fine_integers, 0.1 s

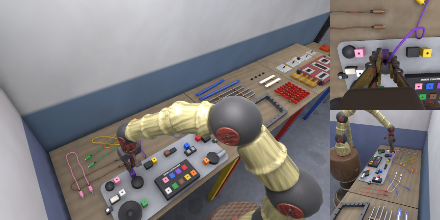R 500 343 918, 8 1 -100, 23 -97 1, 12. Base. Camera 31 411 1755, 64 -31 -70, -38 -92 6
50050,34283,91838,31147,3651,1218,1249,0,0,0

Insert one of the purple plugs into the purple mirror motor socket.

49844,34196,90668,31162,3648,1266,695,23,5,0
